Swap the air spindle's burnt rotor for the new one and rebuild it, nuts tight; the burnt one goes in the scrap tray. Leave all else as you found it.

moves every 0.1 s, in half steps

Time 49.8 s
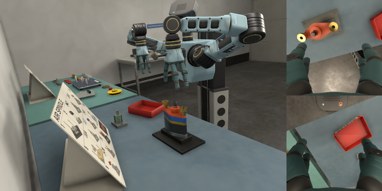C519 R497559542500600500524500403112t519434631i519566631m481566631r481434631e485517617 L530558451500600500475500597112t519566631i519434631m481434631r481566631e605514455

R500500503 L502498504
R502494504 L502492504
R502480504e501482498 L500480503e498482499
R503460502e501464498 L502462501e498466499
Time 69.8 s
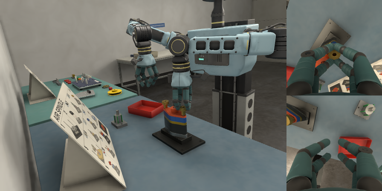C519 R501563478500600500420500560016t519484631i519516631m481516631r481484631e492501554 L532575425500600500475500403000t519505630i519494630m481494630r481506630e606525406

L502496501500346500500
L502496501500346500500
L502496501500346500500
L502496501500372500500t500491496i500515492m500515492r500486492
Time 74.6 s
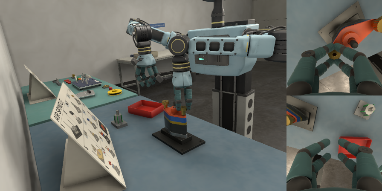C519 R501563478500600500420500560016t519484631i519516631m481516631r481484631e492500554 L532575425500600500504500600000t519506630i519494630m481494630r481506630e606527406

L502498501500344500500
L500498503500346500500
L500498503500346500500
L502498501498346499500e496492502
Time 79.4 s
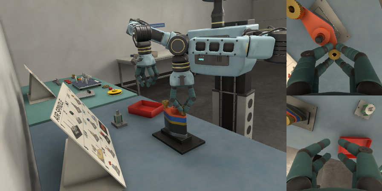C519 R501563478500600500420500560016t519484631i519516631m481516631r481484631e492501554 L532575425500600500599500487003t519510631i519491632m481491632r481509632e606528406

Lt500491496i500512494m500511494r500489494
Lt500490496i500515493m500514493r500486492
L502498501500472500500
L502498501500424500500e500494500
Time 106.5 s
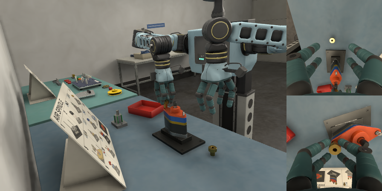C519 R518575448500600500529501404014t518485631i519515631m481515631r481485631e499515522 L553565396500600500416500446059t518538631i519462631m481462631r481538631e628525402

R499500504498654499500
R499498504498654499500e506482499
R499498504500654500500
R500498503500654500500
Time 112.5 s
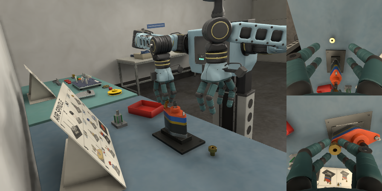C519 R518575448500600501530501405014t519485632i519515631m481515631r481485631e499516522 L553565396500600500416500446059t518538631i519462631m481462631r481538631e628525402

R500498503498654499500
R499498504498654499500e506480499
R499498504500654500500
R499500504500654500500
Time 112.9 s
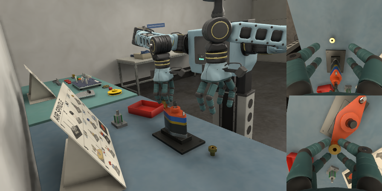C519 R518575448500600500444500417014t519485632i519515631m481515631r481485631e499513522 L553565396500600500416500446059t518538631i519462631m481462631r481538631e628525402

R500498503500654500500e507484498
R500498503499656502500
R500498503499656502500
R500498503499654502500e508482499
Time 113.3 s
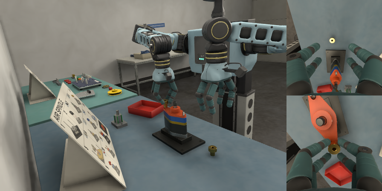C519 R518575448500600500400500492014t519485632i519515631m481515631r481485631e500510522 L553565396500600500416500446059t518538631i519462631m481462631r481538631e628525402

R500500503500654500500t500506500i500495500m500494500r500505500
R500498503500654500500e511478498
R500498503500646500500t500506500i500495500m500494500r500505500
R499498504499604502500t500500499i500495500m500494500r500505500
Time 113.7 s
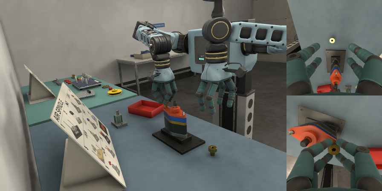C519 R518575448500600500431500572005t519490632i519511631m481510631r481489631e502506522 L553565396500600500416500446059t518538631i519462631m481462631r481538631e628525402

R501498506499556502500i500495500m500494500r500505500
Rt500505498i500497499m500496498r500503499
R500500503500506500500t500511496i500491495m500490494r500509495
R500500503t500515494i500485491m500484490r500516491
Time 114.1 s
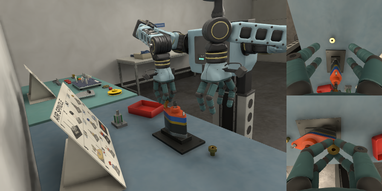C519 R518575448500600500450500587000t519491631i519507631m481506631r481492631e502505522 L553565396500600500416500446059t518538631i519462631m481462631r481538631e628525402

Rt500514494i500483491m500482490r500518490
R499498504500474500500i500484491
R499496504500426500500t499511495e497508500
R499496504500382500500
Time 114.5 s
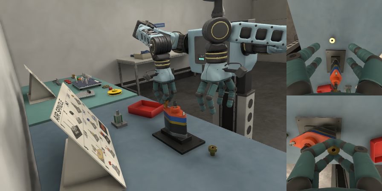C519 R518575448500600500444500583000t520495630i519506630m481504630r481493630e502506522 L553565396500600500416500446059t518538631i519462631m481462631r481538631e628525402

R500496503498358499500
R500496503498348499500e491522498
R502496504500346500500
R502496504500346500500
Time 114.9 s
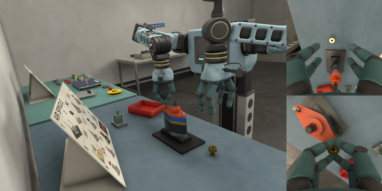C519 R517575448500600500400500506000t520495630i519507630m481502629r481495629e501509522 L553565396500600500416500446059t518538631i519462631m481462631r481538631e628525402

R502496504500346500500e494520498
R502496504500346500500
R502496507500344500500e496516499
R502498507500344500500
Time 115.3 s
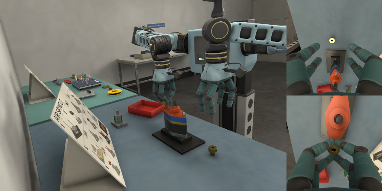C519 R517575448500600500425500434000t520495630i519507630m481502629r481496629e499513522 L553565396500600500416500446059t518538631i519462631m481462631r481538631e628525402

R502496507500344500500
R502496507502346501500e498516496
R501496506502346501500
R501496506502346501500e501510496
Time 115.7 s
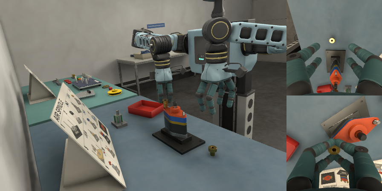C519 R518575447500600500516500401000t520496629i519508630m481503629r481496629e498515522 L553565396500600500416500446059t518538631i519462631m481462631r481538631e628525402

R501498506501344498500
R500496507500344500500
R500496507500344500500e500510497
R500496507500346500500
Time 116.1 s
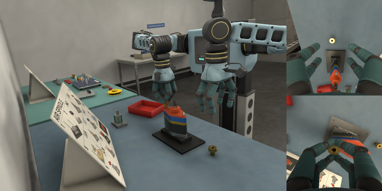C519 R518575447500600500587499451000t520496629i519508630m481503629r481496629e498518522 L553565396500600500416500446059t518538631i519462631m481462631r481538631e628525402

R500496507502346501500
R500496507502346501500e502510494
R500496507499344502500
R500496507500344500500e500506500
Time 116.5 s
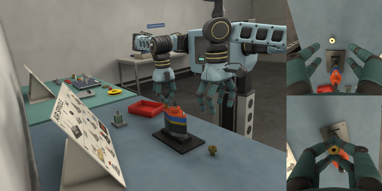C519 R518575447500600500593500538000t520496630i519507630m481502629r481496629e498519522 L553565396500600500416500446059t518538631i519462631m481462631r481538631e628525402

R498496506500346500500
R498496506500346500500
R498496506500346500500i500483491e500506500
R496496505499374502500t499508496i500485492m500489493r500513493
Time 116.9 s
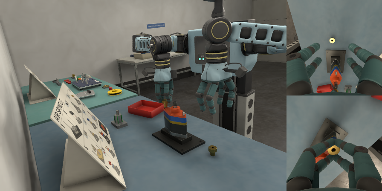C519 R518575448500600500539499592000t520496630i519507630m481502629r481495629e498521522 L553565396500600500416500446059t518538631i519462631m481462631r481538631e628525402

R498496503499422502500t499501499i500494497m500498498r500504498
R498498503500492500500t499493501i500504500m500509501r500494501
R498498503500560500500t499490501i500507501m500513502r500490502
R498494503500608500500t499485501i500514501m500519502r500484502e502492501
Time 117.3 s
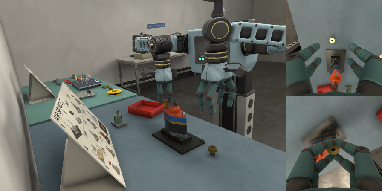C519 R518575448500600500509500600004t519490630i519510630m481507629r481493629e498521522 L553565396500600500416500446059t518538631i519462631m481462631r481538631e628525402

R498490503499632502500t499482501i500516501m500522502r500479502
R499484502500642500500t499489500i500510500m500512500r500481500
R500476503500644500500t500497500i500504500m500504500r500493500e504480501
R502472504500644500500m500499500r500501500e506476499
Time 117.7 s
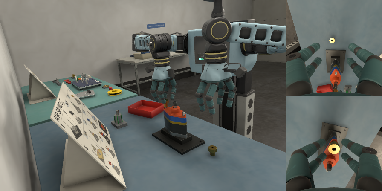C519 R517572448500600500577500564032t518475631i519523631m481525631r481473631e498519522 L553565396500600500416500446059t518538631i519462631m481462631r481538631e628525402

R502476504500644500500t500502500e506478499
R500482503500644500500r500503500e506482499
R500490503500642500500e505488496
R500496503500642500500e504488498
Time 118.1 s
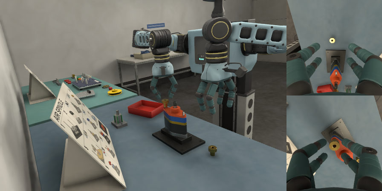C519 R518569448500600500599500486030t518477631i519523631m481524631r481476631e499515522 L553565396500600500416500446059t518538631i519462631m481462631r481538631e628526402

R500498503500642500500
R500500503500644500500
R496500502499644502500e504486501
R492500504499644502500
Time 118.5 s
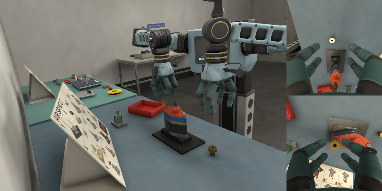C519 R518569448500600501565500424030t518477631i519523631m481524631r481476631e499514522 L553565396500600500416500446059t518538631i519462631m481462631r481538631e628525402

R486498505497642500500
R484500511498642499500
R485500517498642499500e495486514
R487502521500634500500e497482515
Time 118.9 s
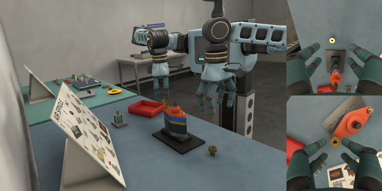C519 R515569449500600500478500402030t518477631i519523631m481523631r481476631e499512524 L553565396500600500416500446059t518538631i519462631m481462631r481538631e628525402

R495508521500616500500
R497514518500584500500
R502522511500548500500
R500526507
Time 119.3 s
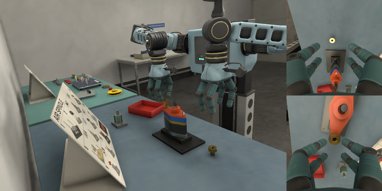C519 R514572451500600500430500428030t518477631i519523631m481523631r481476631e498510526 L553565396500600500416500446059t518538631i519462631m481462631r481538631e628525402

R501524506
R500518503
R500508503
hold
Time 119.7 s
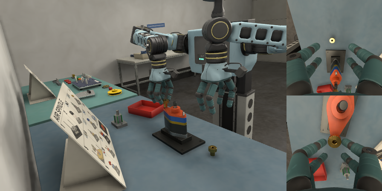C519 R514575451500600500428500430030t518477631i519523631m481523631r481476631e498511526 L553565396500600500416500446059t518538631i519462631m481462631r481538631e628525402

hold
Rt500505500i500495500m500495500r500505500
hold
Rt500505500i500495500m500495500r500505500
Rt500499500i500501500m500495500r500505500
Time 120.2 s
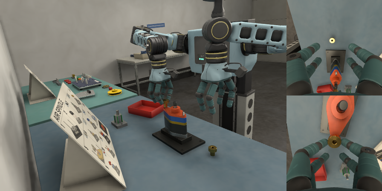C519 R514575451500600500429500430025t518480631i519521632m481519631r481481631e497512526 L553565396500600500416500446059t518538631i519462631m481462631r481538631e628525402

Rt500504499i500493498m500495498r500505498
Rt500508497i500486495m500490496r500510496
R500500503500492500500t500511496i500482493m500487494r500514494
R497498498500452500500
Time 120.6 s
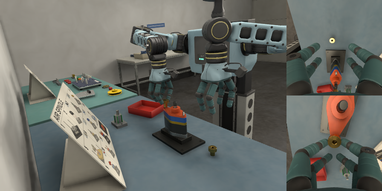C519 R514575451500600500429500429023t518481631i519520631m481510628r481490628e497512526 L553565396500600500416500446059t518538631i519462631m481462631r481538631e628525402

R493498490500406500500t500511496i500482493m500493497e504512488
R492498484500372500500i500482494m500496499e505516486
R496498482498356499500r500503499e507516480
R501496481500352500500e509520477
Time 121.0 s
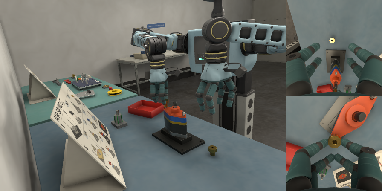C519 R513575449500600500484500401023t518482630i519520631m481507627r481494627e498514524 L553565396500600500416500446059t518538631i519462631m481462631r481538631e628525402

R507496480500350500500e511518478
R511496481500350500500e513516475
R516496485500348500500e513514479
R520496490500348500500e511512481
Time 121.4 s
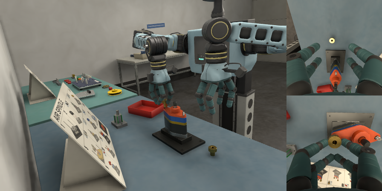C519 R514575445500600500565500424023t518482630i519521631m481506627r481493627e500516520 L553565396500600500416500446059t518538631i519462631m481462631r481538631e628525402

R523496492500348500500e510514483
R526496499500350500500e507514488
R526496505500350500500e506510489
R527496510500350500500e503508492
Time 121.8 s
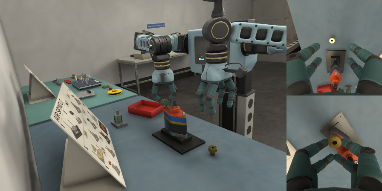C519 R518575443500600500600500501023t518482630i519520631m481506627r481493627e501518518 L553565396500600500416500446059t518538631i519462631m481462631r481538631e628525402

R524496515500350500500e500508497
R520496520500350500500e496508502
R517496525500350500500e494508505
R513496527500350500500e491508508
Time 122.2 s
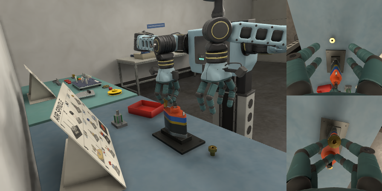C519 R521575445500600500564500577022t518481630i519520631m481506627r481493627e500519519 L553565396500600500416500446059t518538631i519462631m481462631r481538631e628525402

R509496524500358500500e491504513
R506484519500398500500e494498508
R502468514500444500500
R501458508
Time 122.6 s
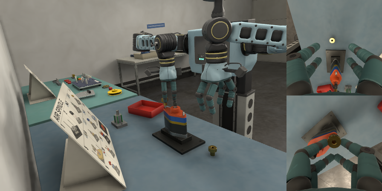C519 R522573448500600500505500600022t518481630i519519631m481506627r481493627e499519521 L553565396500600500416500446059t518538631i519462631m481462631r481538631e628525402

R501458506
R500468503
hold
R500492503
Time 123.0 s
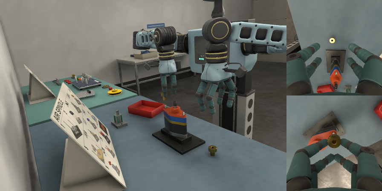C519 R522567448500600500502500600022t518481630i519519631m481506627r481493627e499517521 L553565396500600500416500446059t518538631i519462631m481462631r481538631e628525402

hold
hold
R494498518502504501500
R487500535502510501500
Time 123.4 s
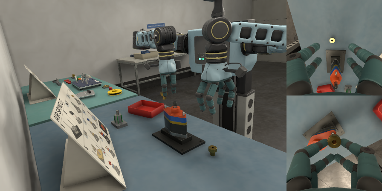C519 R522567449500600500503500600022t518481630i519519631m481506627r481493627e499517521 L553565396500600500416500446059t518538631i519462631m481462631r481538631e628525402

R474500563500520500500
R463504587500530500500
R456516604500538500500e453508594
R456536607500542500500e458514598
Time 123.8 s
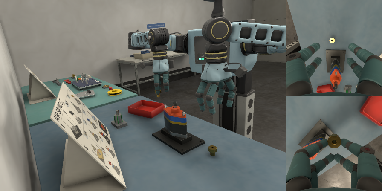C519 R516569463500600499520501598022t518481630i519519631m481506627r481493627e492518533 L553565396500600500416500446059t518538631i519462631m481462631r481538631e628525402

R464566590501532498500e466528587
R474594565e477536562
R486614539
R495622521
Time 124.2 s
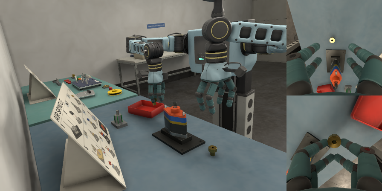C519 R511584473501600500531500595022t518481630i519519631m481506627r481493627e487523545 L553565396500600500416500446059t518538631i519462631m481462631r481538631e628525402

R500620510
R501610506
R502586504499500502500
R500562503
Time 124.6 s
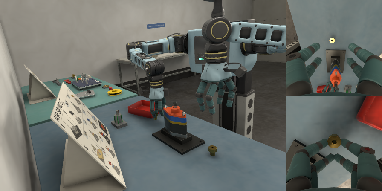C519 R511602473500600501531499595022t518481630i519519631m481506627r481493627e487532545 L553565396500600500416500446059t518538631i519462631m481462631r481538631e628525402

R502542501
R502530501t500508498i500486495m500497499r500503499
R500518503t500503500i500495499m500499500r500501500
Rt500499500i500501500m500501500r500499500
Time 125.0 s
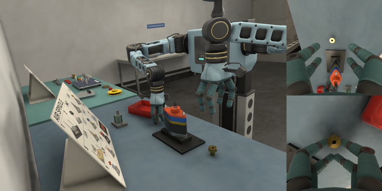C519 R511607473500600500531500595024t518480631i519520631m481507627r481493627e487535544 L553565396500600500416500446059t518538631i519462631m481462631r481538631e628525402

Rt500497500i500503500m500503500r500497500
Rt500495500i500505500m500505500r500495500
Rt500489500i500510500m500516503r500484503
Rt500492500i500507500m500517503r500483503
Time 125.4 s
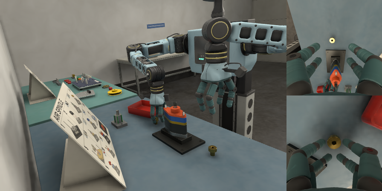C519 R511607473500600500531500595039t518472631i519527631m481516629r481484629e487535544 L553565396500600500416500446059t518538631i519462631m481462631r481538631e628525402

Rt500497500m500515503r500485503
hold
Rm500505501r500495501
R502496501
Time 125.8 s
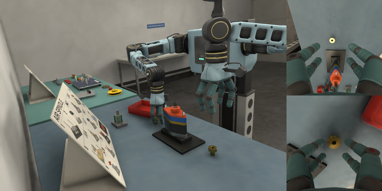C519 R511607473500600500531500595042t518471631i519529631m481527631r481473631e487535544 L553565396500600500416500446059t518538631i519462631m481462631r481538631e628525402

R502480501m500502500
R500460503500502500500t500505500i500494500m500495500r500505500e498476503
R496434505500514500500m500495500
R494420505500534500500t500505500i500494500r500505500
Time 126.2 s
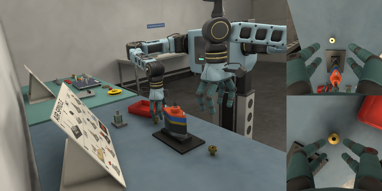C519 R511600473500600500535500594033t518475631i519525631m481524631r481476631e487532545 L553565396500600500416500446059t518538631i519462631m481462631r481538631e628525402

R492428507500568500500t500501500i500498500m500499500r500502500
R492448507500600500500t500504499i500493498m500493498r500507498
R491462508500622500500t500502500i500498500m500498500r500502500e498486509
R490468507500632500500t500504499i500494498m500495499r500505499e500482503
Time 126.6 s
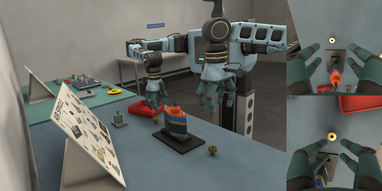C519 R509591474500600499580501560026t518479631i519520631m481520630r481480630e486528547 L553565396500600500416500446059t518538631i519462631m481462631r481538631e628525402

R490470507501636498500t500499501i500501501m500501501r500499501e500482503
R490472507501636498500t500500501e500484507
R488472509500636500500i500502501
R488472509500636500500 L499498504
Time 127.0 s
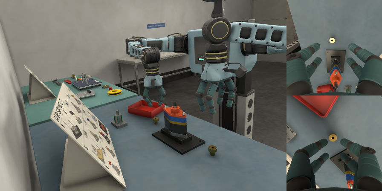C519 R508587475500600500600500495026t518479631i519521631m481521631r481480631e486525548 L553565396500600500416500446059t518538631i519462631m481462631r481538631e628526402

R488470509500636500500 L492498514
R488470509500636500500e500486507 L481500529
R488470509500636500500e501482506 L466502552
R487472511500636500500e500482510 L451504573
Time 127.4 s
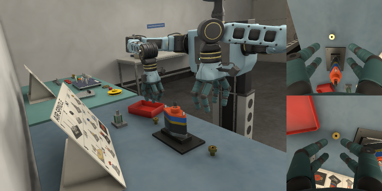C519 R505581476500600500559500419026t518479632i519521631m481521631r481479631e486523550 L549566402500600500416500446059t518538631i519462631m481462631r481538631e625525402

R487472511500636500500e500484510 L439504589
R487470511498636499500e501482513 L433504597
R488472509500636500500e501482508 L431506603
R488472509500636500500e501484508 L431506603
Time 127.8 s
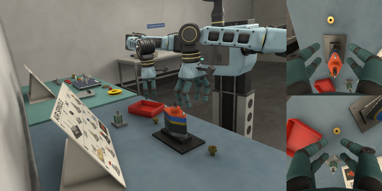C519 R503577478500600500484500401026t518479632i519521631m481521631r481479631e486519552 L538567417501600500416500446059t518538631i519462631m481462631r481538631e613525404

R490472507500634500500e501486508 L434504600
R490472507500628500500e502482507 L438504594
R492476507500606500500 L451504576
R495482506500580500500 L464502556
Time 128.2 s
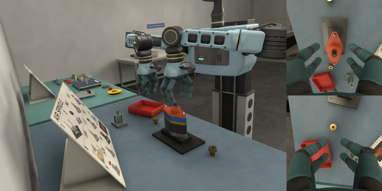C519 R501573478500600500429500430026t518479632i519521631m481521631r481479631e487517554 L528567431501600500416500446059t518538631i519462631m481462631r481538631e600524408

R499490504500548500500 L481502533
hold
hold
L502498501
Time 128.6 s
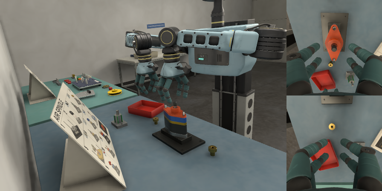C519 R501572479500600500416500446026t518479632i519521631m481521631r481479631e487516554 L526568435500600500416500446059t518538631i519462631m481462631r481538631e597524410

hold
hold
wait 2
R503500500 L504498498
hold
